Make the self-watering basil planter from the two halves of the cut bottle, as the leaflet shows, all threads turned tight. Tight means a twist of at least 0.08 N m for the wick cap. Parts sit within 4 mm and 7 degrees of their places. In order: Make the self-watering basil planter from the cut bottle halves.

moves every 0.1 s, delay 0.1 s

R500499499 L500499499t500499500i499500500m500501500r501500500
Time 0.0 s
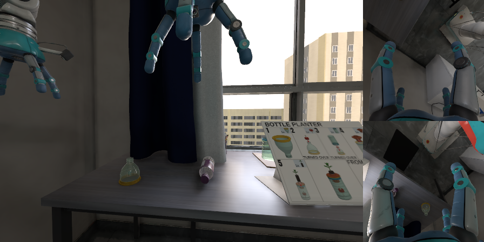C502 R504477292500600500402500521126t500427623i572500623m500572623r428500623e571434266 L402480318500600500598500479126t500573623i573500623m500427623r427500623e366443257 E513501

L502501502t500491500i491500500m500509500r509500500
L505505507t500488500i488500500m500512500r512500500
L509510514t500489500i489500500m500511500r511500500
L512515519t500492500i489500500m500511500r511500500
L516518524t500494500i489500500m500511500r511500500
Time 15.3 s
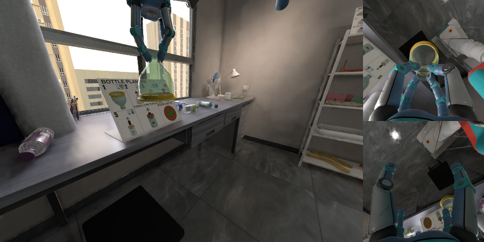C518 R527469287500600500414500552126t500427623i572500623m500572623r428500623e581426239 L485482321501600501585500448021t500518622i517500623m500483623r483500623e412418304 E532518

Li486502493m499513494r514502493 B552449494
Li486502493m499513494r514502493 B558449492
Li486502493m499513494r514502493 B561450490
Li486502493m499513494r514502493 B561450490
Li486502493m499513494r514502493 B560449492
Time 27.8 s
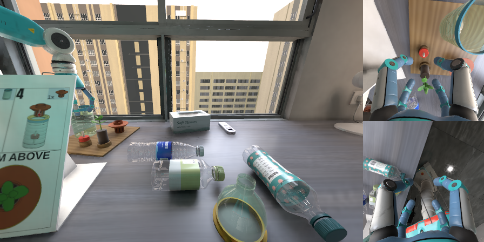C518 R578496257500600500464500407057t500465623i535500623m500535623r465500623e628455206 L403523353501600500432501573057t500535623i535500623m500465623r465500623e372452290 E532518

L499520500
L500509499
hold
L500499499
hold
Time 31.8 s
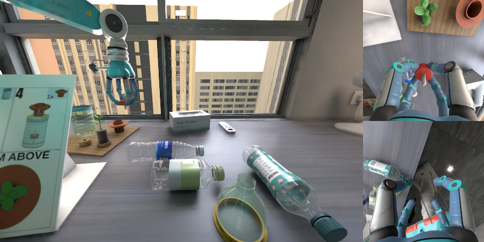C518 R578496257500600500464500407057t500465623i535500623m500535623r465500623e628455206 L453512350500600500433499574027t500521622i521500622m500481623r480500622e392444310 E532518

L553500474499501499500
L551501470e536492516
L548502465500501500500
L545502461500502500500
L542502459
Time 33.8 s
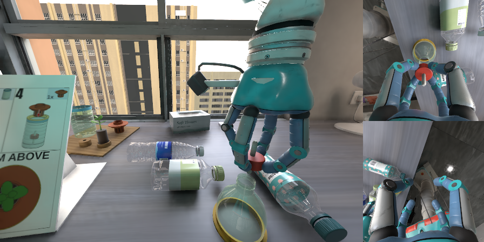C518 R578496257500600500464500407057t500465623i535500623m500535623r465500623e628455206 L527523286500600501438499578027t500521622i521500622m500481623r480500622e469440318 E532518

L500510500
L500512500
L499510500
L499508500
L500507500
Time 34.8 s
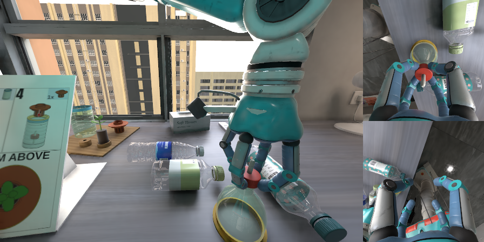C518 R578496257500600500464500407057t500465623i535500623m500535623r465500623e628455206 L528532286500600501438499578027t500521622i521500622m500481623r480500622e472445319 E532518

hold
L499504500
L499503500
L499502500
L498502501
hold
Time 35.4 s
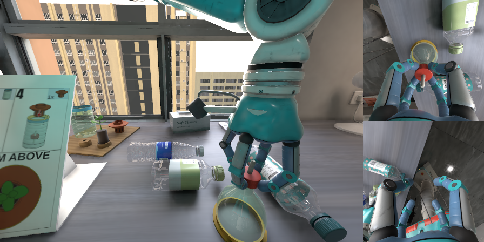C518 R578496257500600500464500407057t500465623i535500623m500535623r465500623e628455206 L528532286500600501438499578027t500521621i521500622m500481623r480500622e472445319 E532518

hold
hold
hold
L500499499500510500500
L500500499500529500500
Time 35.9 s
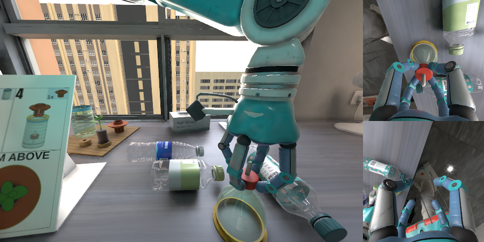C518 R578496257500600500464500407057t500465623i535500623m500535623r465500623e628455206 L527533287500600501440499580027t500521622i521500622m500481623r480500622e472446319 E532518

L500500499500543500500
L500500500500547500500
L500501500500547499500
L499501499500547499500
L499501499500547500500
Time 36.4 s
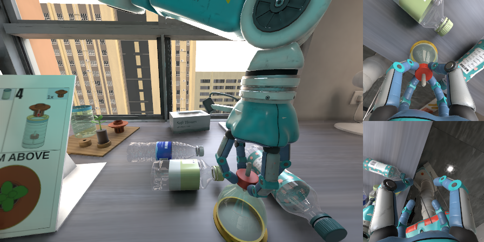C518 R578496257500600500464500407057t500465623i535500623m500535623r465500623e628455206 L527533287500600500525500597027t500521622i521500622m500481623r480500622e471450321 E532518

L499501499500547500500
L499501499500547500500
L499501499500547500500
L499500499501547500500
L500500499501547499500
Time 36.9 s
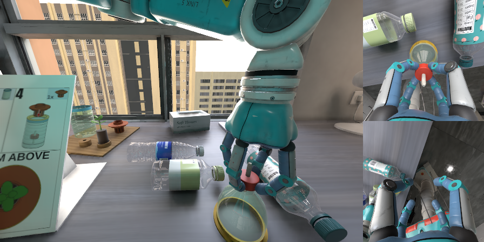C518 R578496257500600500464500407057t500465623i535500623m500535623r465500623e628455206 L527534287499600500587500550027t500521622i521500622m500481623r480500622e470453322 E532518

L500501499500548499500
L499501500500548500500
L499500500500547500500
L499500499500547500500
L499501499500547500500
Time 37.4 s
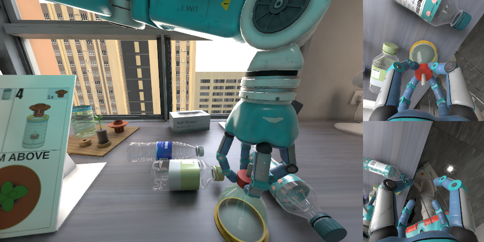C518 R578496257500600500464500407057t500465623i535500623m500535623r465500623e628455206 L527534287499600500593501463027t500521622i521500622m500481623r480500622e470456323 E532518

L499501499500547499500
L500500500500547499500
L500500500500547500500
L500501499500547500500
L499501499500547499500
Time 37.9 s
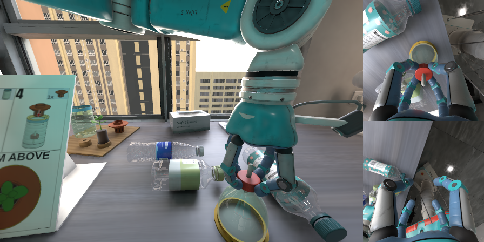C518 R578496257500600500464500407057t500465623i535500623m500535623r465500623e628455206 L527534287499600501521501402027t500521622i521500622m500481623r480500622e469459323 E532518

L499501499500547499500
L499501499500547500500
L499501499500547500500
L499500500500547500500
L499501500500547500500
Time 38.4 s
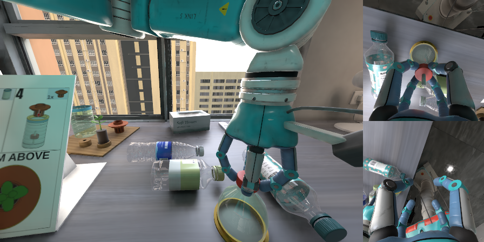C518 R578496257500600500464500407057t500465623i535500623m500535623r465500623e628455206 L527534287500600501437500422027t500521622i521500622m500481623r480500622e469461324 E532518

L500501500500547500500
L500500500500548500500
L499500500500548500500
L499501499500547500500
L500501499500547500500
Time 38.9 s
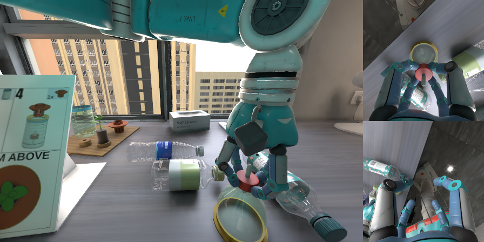C518 R578496257500600500464500407057t500465623i535500623m500535623r465500623e628455206 L527534287500600501400500492027t500521622i521500622m500481623r480500622e468462324 E532518

L500501499500539500500
L499501499500521500500
hold
hold
L499500500t500483492i476501487m499527484r526501486
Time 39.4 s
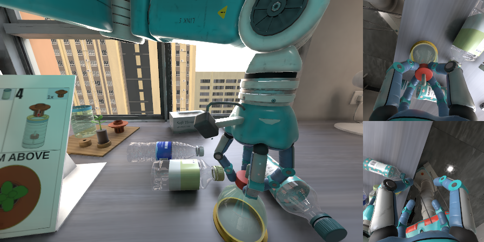C518 R578496257500600500464500407057t500465623i535500623m500535623r465500623e628455206 L527534287500600501407500537027t500521622i521500622m500481623r480500622e468463325 E532518

Lt500492497i489500496m500512495r512500495
Lt500501500i501500500m500499500r499500500
Lt500502500i501500500m500498500r498500500
L500499499t500503500i502500500m500497500r497500500
L500496499t500504500i503500500m500497500r497500500
L499488500500497499500t500512500i511500500m500486500r487500500
L499480500499493498500t500519500i519500500m500479500r480500500
L499469501497488496500t500525501i526500501m500473500r474500501
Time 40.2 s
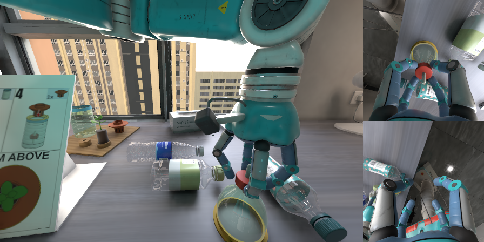C518 R578496257500600500464500407057t500465623i535500623m500535623r465500623e628455206 L527531287501600500406501534045t500531622i528500623m500472623r472500623e467460325 E532518

L498461502495484495500t500526501i529500501m500472500r472500501
L495459506493477493500t500526501i529500500m500472500r471500500e473482505
L493463509491472492500t500518499r480500499e464484507
L492468512488470492500t500510499e462490506
L491473513487469492500m500496499
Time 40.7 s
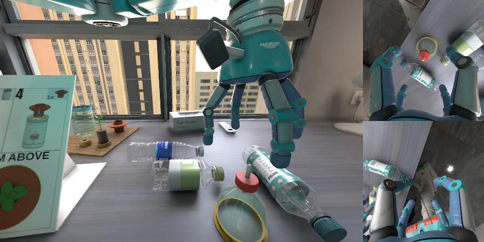C518 R578496257500600500464500407057t500465623i535500623m500535623r465500623e628455206 L526513289513599492401513499115t500565624i564500624m500436624r436500624e455453327 E532518

L490477514486470493500
R498499500 L490478514484471494500
R493501503 L491477514483471495500t500499500
R486503508 L491477514482472496500t500499500
R476505513 L490478514481473497500e466499496
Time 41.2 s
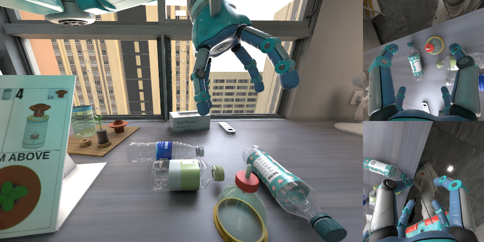C518 R577497258500600500464500407057t500465623i535500623m500535623r465500623e627455207 L521500297535591479421516441122t500568623i568500623m500433623r433500623e433452329 E532518

R468507518 L490478515480473497500e468498494
R463508521 L491477514479474498500e470500494
R461509522 L491477514477475499500e473500493
R460510523 L491478514476476499500
R459511523 L491478514476477500500
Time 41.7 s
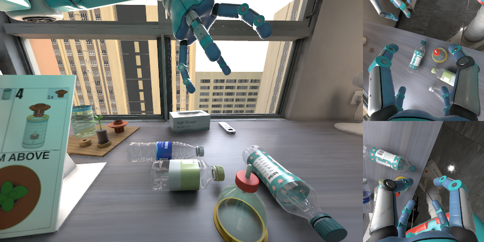C518 R559501268500600500464500407057t500465623i535500623m500535623r465500623e618457226 L517488305553578467461488409121t500567623i568500623m500433623r433500623e416451325 E532518

R459513523 L491478514475479500500
R461515522 L491478514474480501500
R462517522501500500500 L491478514473480502500
R464520520e468509524 L491478513472482502500
R470524517e472510519 L491480512474484502500
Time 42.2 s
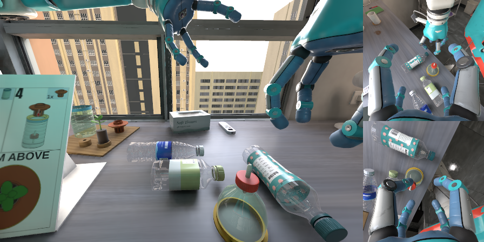C518 R538510281500600500464500407057t500465623i535500623m500535623r465500623e600461244 L512475312568560458499443418121t500567623i568500623m500433623r433500623e405452321 E532518

R478526512 L493482511477487502500
R487523507 L495486508482491502500
R495516503 L496490506487494501500
R498508499 L498494502493497500500
L499497499498499500500
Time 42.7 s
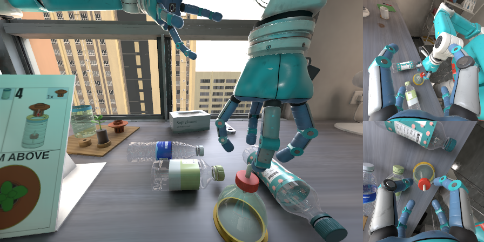C518 R527522287500600500464500407057t500465623i535500623m500535623r465500623e590467250 L509467318576544453517416448121t500567623i568500623m500433623r433500623e400453319 E532518

R500499499
hold
hold
hold
R499505498t500504500i495500500m500495500r505500500
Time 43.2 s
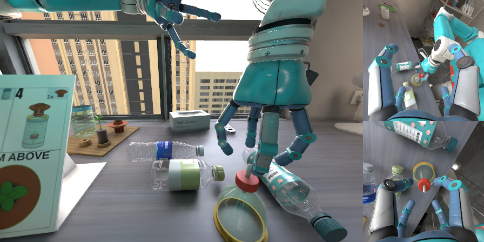C518 R527523287500600500464500407057t500465623i535500623m500535623r465500623e590467250 L509466318577544453517415449121t500567623i568500623m500433623r433500623e400453319 E532518

R497511497
R496517496t500504500i495500500m500495500r505500500
R497521497t500504500i495500500m500495500r505500500
R498519498t500504500i495500500m500495500r505500500
R499513499t500504500i495500500m500495500r505500500
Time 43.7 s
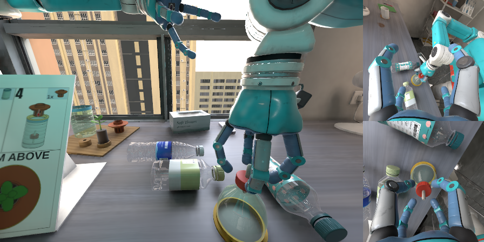C518 R526532286500600500464500407046t500470623i529500623m500529623r471500623e590472251 L509467318577544453517415449121t500567623i568500623m500433623r433500623e400453319 E532518

R499506499t500504500i495500500m500495500r505500500
Rt500504501i495500500m500495500r505500500
Rt500504501i495500500m500495500r505500500
Rt500505500i494500500m500494500r506500500
Rt500506500i494500500m500494500r506500500
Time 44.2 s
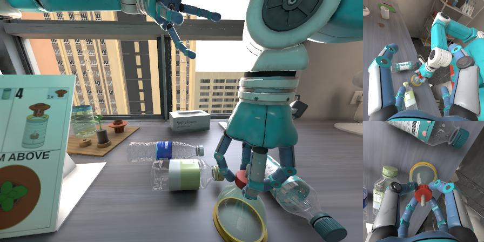C518 R526534285500600500464500407033t500476624i523500624m500522623r477500624e589474251 L509466318577544453517415449121t500567623i568500623m500433623r433500623e400453319 E532518

Rt500502499i498500499m500498499r502500499
Rt500511495i484500492m500484492r516500492
Rt500520489i471500482m500471482r529500482
Rt500527483i463500473m500464473r537500473
Rt500526484i464500475m500465475r536500475
R500499499500502500500i465500475r535500475
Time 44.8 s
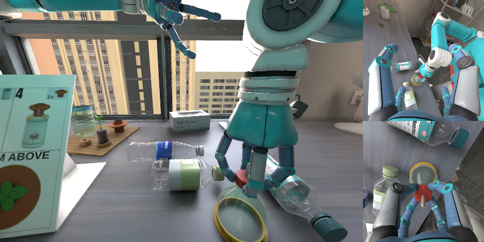C518 R526534285500600500464500407027t500479623i520500623m500520622r480500623e589474251 L509467318577544453517415449121t500567623i568500623m500433623r433500623e400453319 E532518

R500501499500512500500t500525485
R500502500500523500500
R500503500500534500500
R500504499500542499500
R500504499500545499500 L500499500
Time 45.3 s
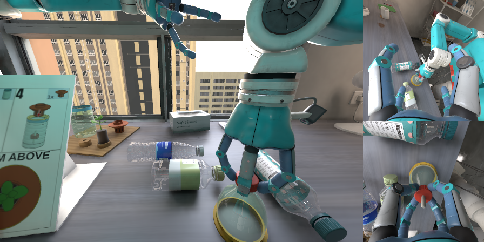C518 R526535286500600500436500423027t500480622i520500622m500520622r480500622e590475251 L509466318577544453517415449121t500567623i568500623m500433623r433500623e400453319 E532518

R500504499500546500500
R500504499500546500500
R500503499500546500500
R500503499500546500500
R500504499500545500500
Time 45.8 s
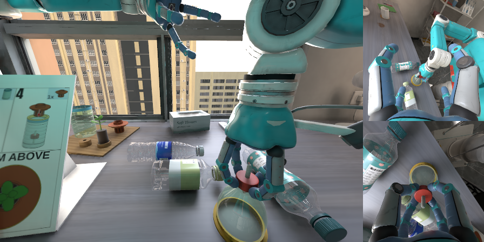C518 R526535286500600500400500498027t500480622i520500622m500520622r480500622e590477251 L509467318577544453517415449121t500567623i568500623m500433623r433500623e400453319 E532518

R500504499500545500500
R500504499500546500500
R500503499500546500500
R500503499499546500500
R500504499499546499500
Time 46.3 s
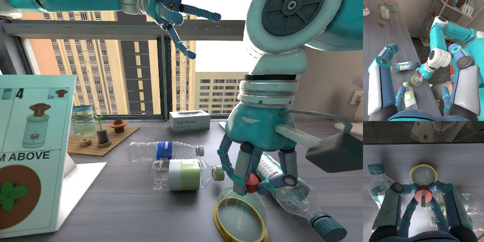C518 R526535286500600501433499574027t500480622i520500622m500520622r480500622e590480250 L509467318577544453517415449121t500567623i568500623m500433623r433500623e400453319 E532518

R500504499500546499500
R500503499501546500500
R500503499500545500500
R500504499500540500500
R499504499500533500500
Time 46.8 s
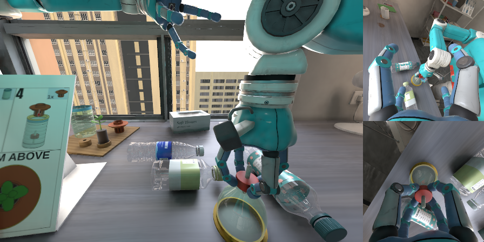C518 R526535286500600500520500598027t500480622i520500622m500520622r480500622e589484250 L509466318577544453517415449121t500567623i568500623m500433623r433500623e400453319 E532518

R500503499500525500500
R500503499500518499500
R500504499500510499500
hold
hold
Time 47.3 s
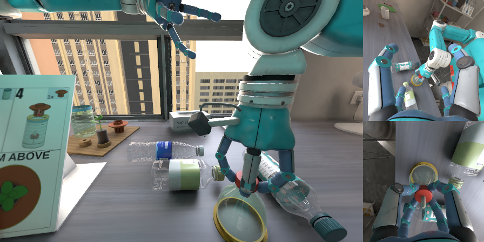C518 R526535286500600500551500586027t500480622i520500622m500520622r480500622e589485250 L509466318577544453517415449121t500567623i568500623m500433623r433500623e400453319 E532518

R500492499500500501500
R500482499500500502500
R500468499502500503500
R500457500504500505500
R503453502508500513500
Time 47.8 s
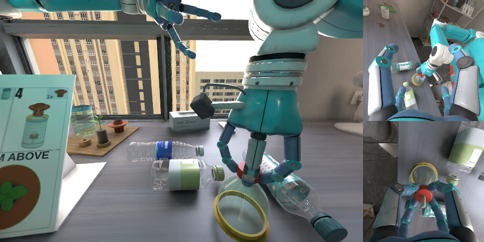C518 R526526286496600502552500586027t500480622i520500622m500520622r480500622e592479249 L509466318577544453517415449121t500567623i568500623m500433623r433500623e400453319 E532518

R506456504512500520500
R508466505515500524500
R508475506517500526500
R508481506517500526500
R508483506517500526500
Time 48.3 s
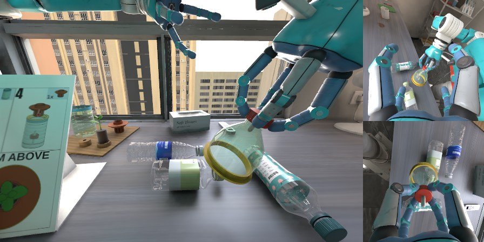C518 R529506289457586527552499586027t500480622i520500622m500520622r480500622e609488235 L509466318577544453517415449121t500567623i568500623m500433623r433500623e400453319 E532518

R507484507517500527500
R506484507517500527500
R506484507517500526500
R507484507517500526500
R506484507517499527500
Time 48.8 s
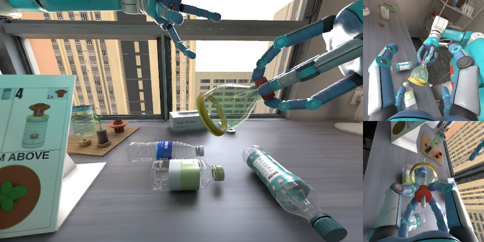C518 R532498293426548547552498585027t500480622i520500622m500520622r480500622e613506221 L509466318577544453517415449121t500567623i568500623m500433623r433500623e400453319 E532518

R505484507517499527500
R505484507517500527500
R505484507516500526500
R505485507516500525500
R504486507515500522500
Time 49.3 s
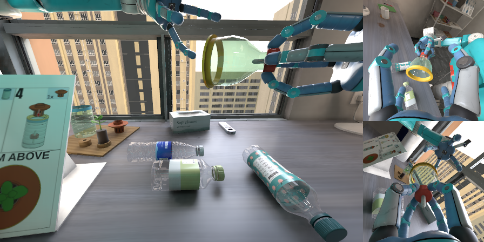C518 R535488298415491552553499585027t500480622i520500622m500520622r480500622e600530211 L509466318577544453517415449121t500567623i568500623m500433623r433500623e400453319 E532518

R503489505511500517500i465501476m500466476r535501475
R502492503508500512500
hold
R500498499501500502500
hold
